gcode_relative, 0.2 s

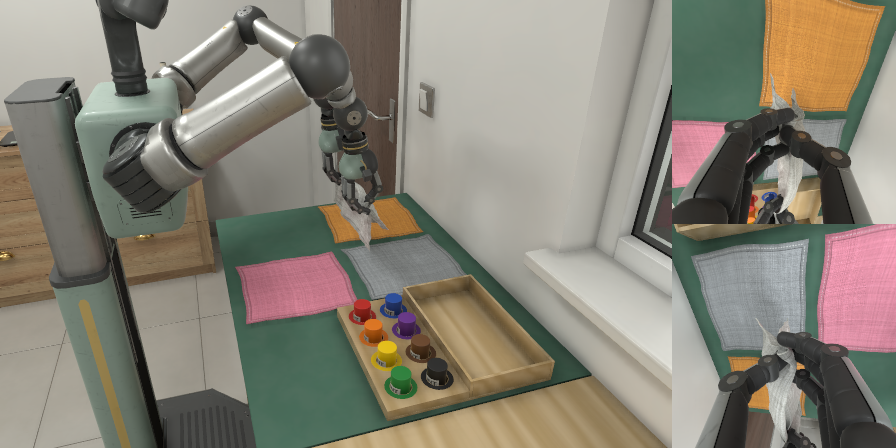R 537 -43 177, 15 0 -99, -99 -1 -15, 0, tips 0 -3 142, 23 2 143, 0 14 148, -23 2 144. L 531 128 184, 15 -1 -99, 99 -1 15, 0, tips 0 5 142, 23 2 143, 0 -13 148, -23 1 143. Base. Camera 173 -1131 721, 23 86 -46, 96 -27 -2

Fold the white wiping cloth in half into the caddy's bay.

T1 G91 G1 X16.3 Y-23.4 Z-0.6 A0.0 B-0.6 C0.0 S0.0
T2 G91 G1 X15.5 Y-24.9 Z0.1 A0.1 B-1.2 C0.1 S0.0
